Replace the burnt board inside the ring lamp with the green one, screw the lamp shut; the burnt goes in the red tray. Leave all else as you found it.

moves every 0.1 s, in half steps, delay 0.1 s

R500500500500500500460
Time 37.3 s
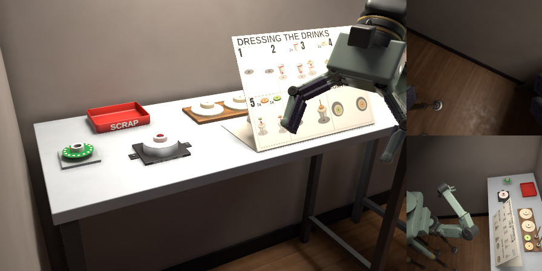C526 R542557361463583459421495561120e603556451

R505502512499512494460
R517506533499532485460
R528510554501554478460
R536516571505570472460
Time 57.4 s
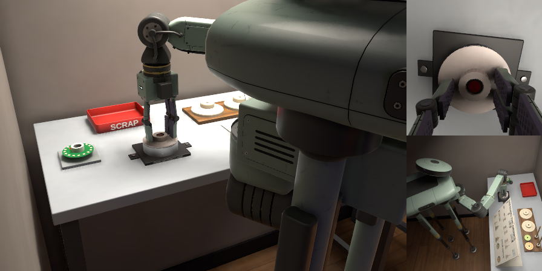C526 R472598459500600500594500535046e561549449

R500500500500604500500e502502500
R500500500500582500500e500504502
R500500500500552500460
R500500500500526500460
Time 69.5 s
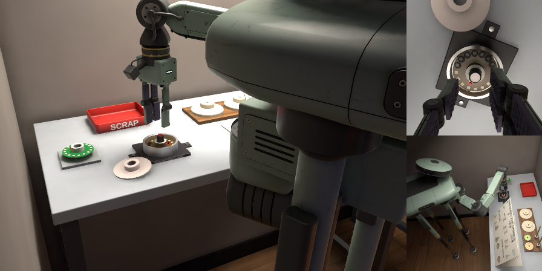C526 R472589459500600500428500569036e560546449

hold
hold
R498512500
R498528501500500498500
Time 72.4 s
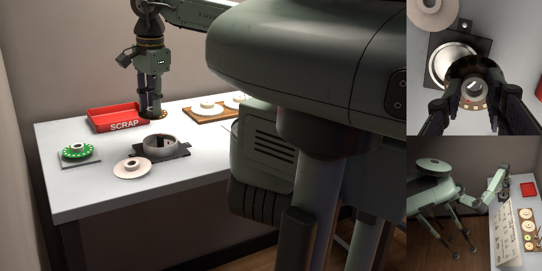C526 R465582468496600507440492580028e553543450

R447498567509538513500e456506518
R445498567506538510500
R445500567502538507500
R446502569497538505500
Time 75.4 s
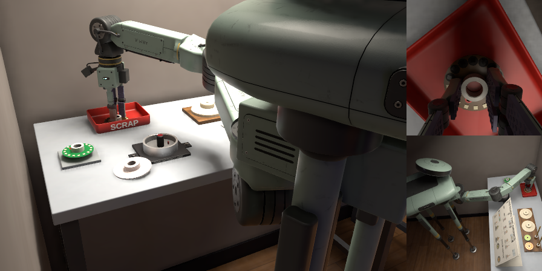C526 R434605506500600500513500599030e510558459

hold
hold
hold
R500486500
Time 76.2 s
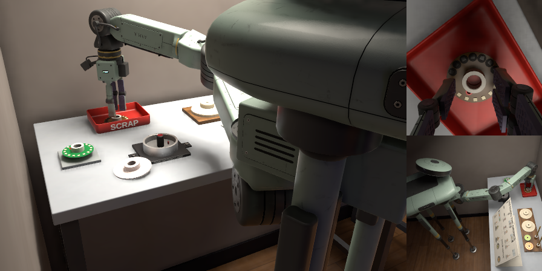C526 R434596506500600500513500599043e507553457

R491422459509494506500
R485440433512488509500
R481466409514486512500
R478490394512484511500e557490502
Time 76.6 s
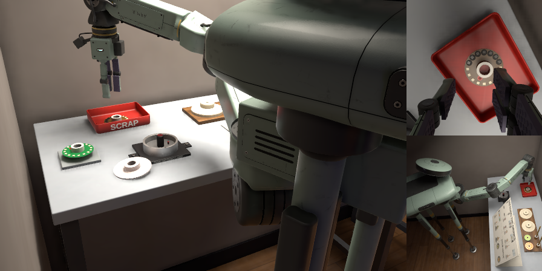C526 R432582495495600507507494600043e516544455

R479498392507484506500e532506506
R479500390502484500500e507506504
R479502390495484495500e488496497
R479508390490482489500e472496495
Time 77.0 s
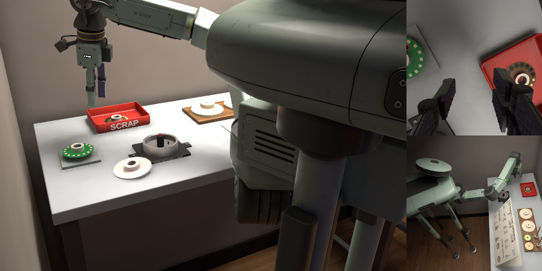C526 R428581472491599511496488599043e519544455

R481512392485484486500
R485518410485486486500
R490526440488490491500
R494526472493496494500
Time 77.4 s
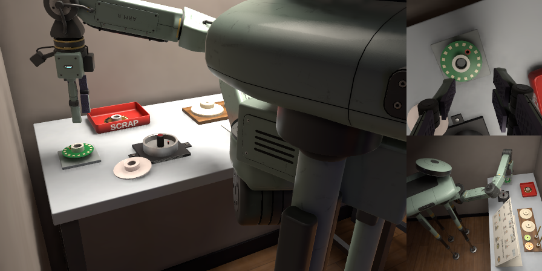C526 R424584452499600503484497599043e512545455

R497516489
R499504498498500500500
hold
hold
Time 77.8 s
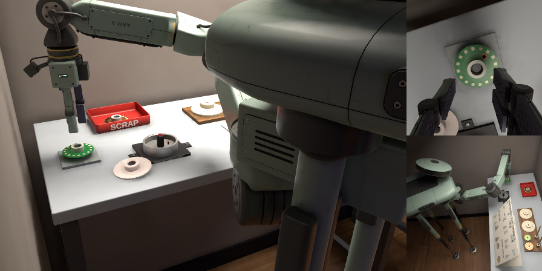C526 R424587449500600500483500599043e511546455

R500500500
R500500500500502500500
R498506500500518500500
R498514501500536500500
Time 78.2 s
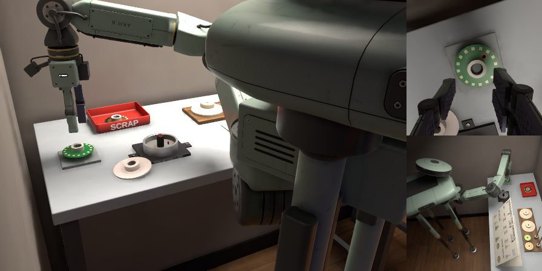C526 R424587449500600500488500599043e512545455

R497522503500554500500
R495526505500564500500
R495534503500560500500e500520508
R498540501500548502500e500534516
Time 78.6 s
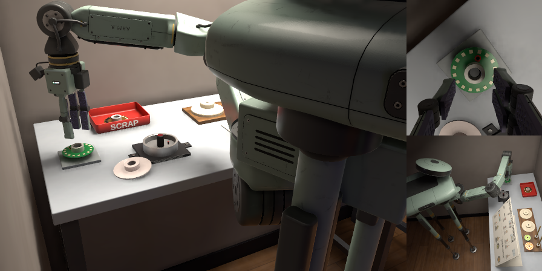C526 R423593450501600500530500595043e512546455

R500540502500526502500
R500534502500510500500
R500524500
R498516500
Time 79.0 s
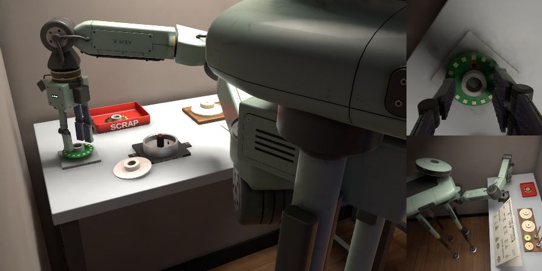C526 R423600450500600500542500591043e512550457

R500508500
R500504500500500500460
R500502500500500500460
R500500500500500500460
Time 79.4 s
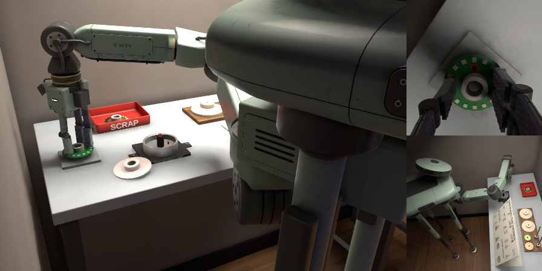C526 R423601450500600500542500591037e512551457

R500500500500500500463
hold
hold
hold
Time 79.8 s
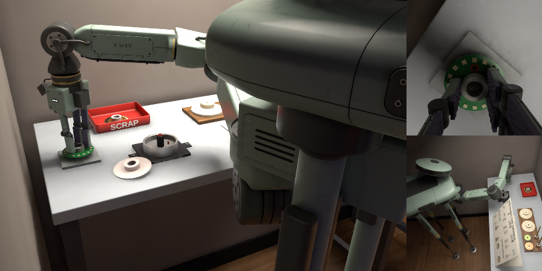C526 R423601450500600500542500591028e512551457

hold
R500482500
R502462500
R504442499500504500500
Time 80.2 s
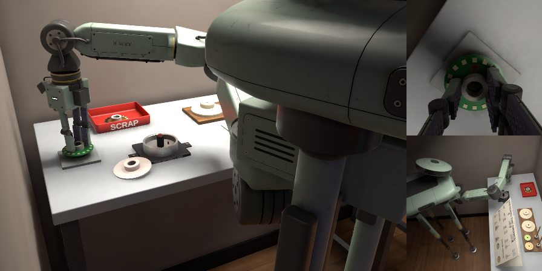C526 R423596450500600500542500591028e512549457

R510434500501512502500
R529440507503538503500
R547452509503564505500e550486498
R559472510502578507500e565496501
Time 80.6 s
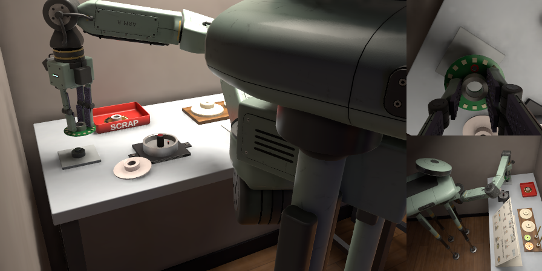C526 R428585451497600502564500577028e518543455

R565490514502584507500e571504503
R569496515501588506500e574506501
R567498512498588508500e573500495
R567500512497590505500e567506496
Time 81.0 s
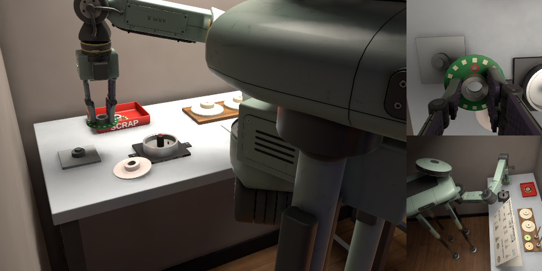C526 R442584454494600506597505524028e534544455

R565500512495588505500e561508494
R565502512493588502500e561498486
R567502512492586500500
R567502510490588500500e556500483
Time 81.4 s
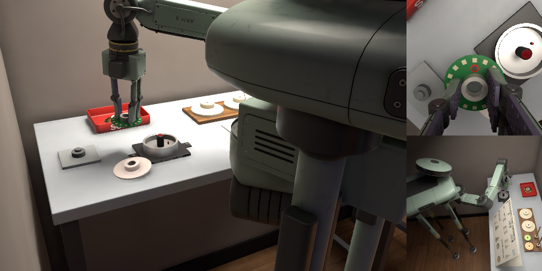C526 R457584457495600505591507460028e548543452

R566504510490586498500e550508488
R561518511491582496500e547500483
R555528509491574494500e543492477
R538534505495548495500e530500487
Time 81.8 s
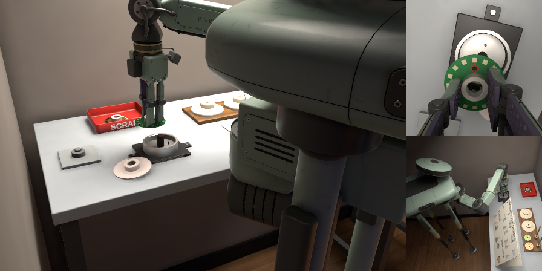C526 R470587459499600500552501415028e558544448

R516532504499520498500e515506497
R504520501
R500508500
R500500500500500500500
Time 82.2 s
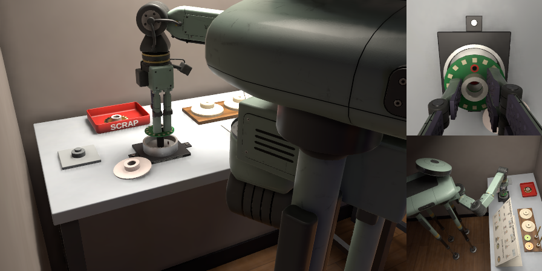C526 R472592460500600500544500410028e560544448

hold
R500500500
R500506500
R500512500500502500500
R500520500
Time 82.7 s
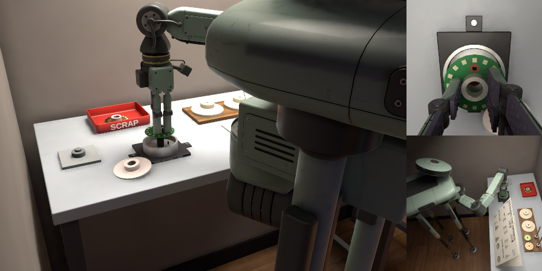C526 R472593460500600500544500410028e560545448

R500526500
R500530500
R500530500
R500524500
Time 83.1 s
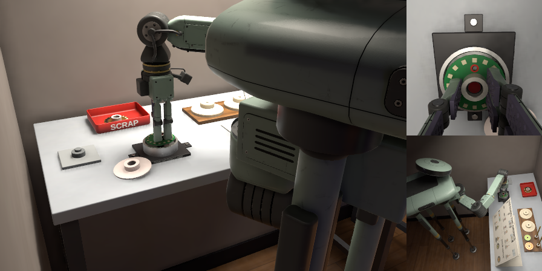C526 R472599460500600500543500410028e561547449

R500518500
R500514500
R500512500
hold
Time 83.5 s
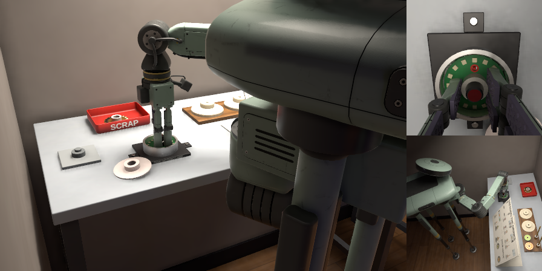C526 R472602460500600500543500410028e561548449

hold
R500502500500500500510
R500502500500500500508
hold
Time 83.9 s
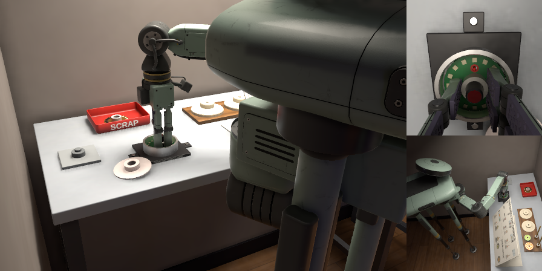C526 R472603460500600500543500410032e561548449

hold
R500496500
R500482500
R500466500
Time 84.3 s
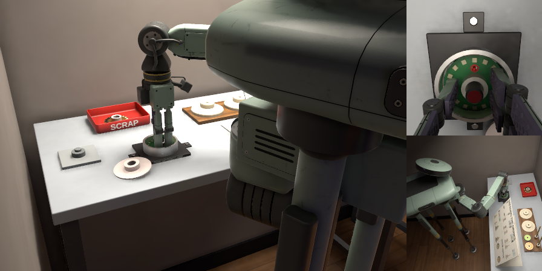C526 R472601460500600500543500410036e561548449

R498448500500496500500
R497438497500488500514
R493444488500462500500e486498505
R489458479500434500500
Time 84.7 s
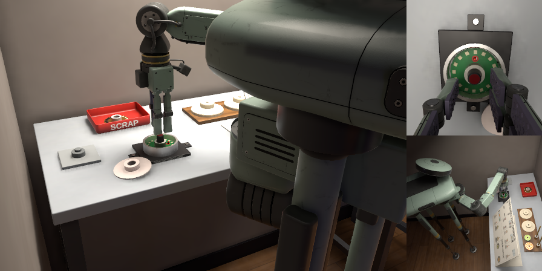C526 R471589458500600500554500416040e560545448

R485474476500418500500
R483488475500412500500
R484498473500412500500
R484500473500414500500
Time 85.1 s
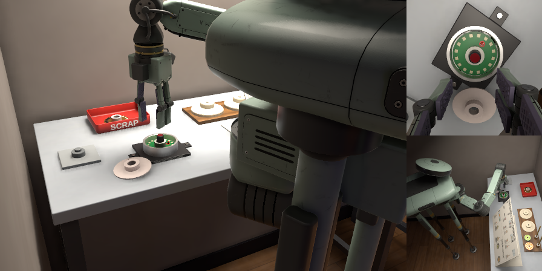C526 R468586453500600500593500463050e555550453

R484500473500414500500e481508510
R484500473500414500500e480504507
R484500473500414500500e485494503
R483500475500414500500e482498506
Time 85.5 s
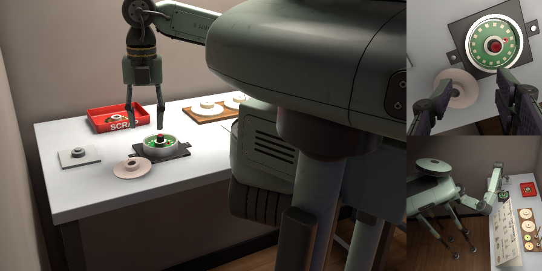C526 R465586447500600500596500527050e551551454

R484500473500414500500e477508511
R484500473500412500500e478502507
R483502475500414500500e480502505
R486502474500414500500e483498504
